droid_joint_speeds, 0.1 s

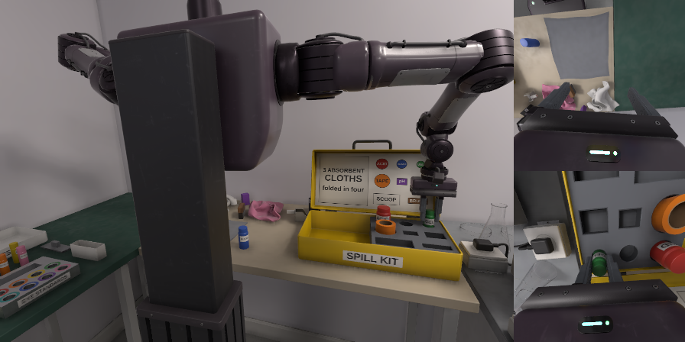R joints 94 82 -121 85 -63 3 98, 387 -534 100, 0 1 -100, 8 100 1, 26. L joints 143 59 -140 117 -78 21 124, 419 311 312, 0 0 -100, 26 97 0, 110. Torso joints 818. Base. Camera -508 -256 450, 94 27 -22, 27 -96 -5

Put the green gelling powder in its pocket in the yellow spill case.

[0.00, -0.01, 0.00, 0.02, 0.00, -0.05, 0.03, 0.62, 0.00, 0.00, 0.00, 0.00, 0.00, 0.00, 0.00, 0.00, 0.000, 0.000, 0.000, 0.00]
